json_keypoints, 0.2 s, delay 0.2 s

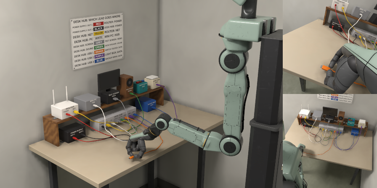R 524 152 799, 5 30 -95, 98 -18 0, 0, tips 23 42 128, 24 68 131, 8 52 76, -14 51 68. Base. Camera -599 1600 1760, 56 -76 -32, -80 -59 0
{"arm": {"points": [517.9, 116.0, 912.7, 514.5, 154.2, 798.6, 534.2, 150.6, 798.6], "thumb": [22.5, 42.3, 127.9], "index": [24.4, 68.3, 130.7], "middle": [8.3, 52.4, 76.2], "ring": [-13.6, 50.6, 68.3]}, "base": [0.0, 0.0, 0.000]}

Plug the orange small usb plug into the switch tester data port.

{"arm": {"points": [517.9, 115.9, 912.6, 514.3, 154.1, 798.4, 534.3, 150.5, 798.4], "thumb": [24.1, 51.6, 123.1], "index": [26.3, 58.4, 125.0], "middle": [8.3, 54.1, 75.5], "ring": [-13.6, 51.1, 67.2]}, "base": [43.6, 0.0, 0.000]}
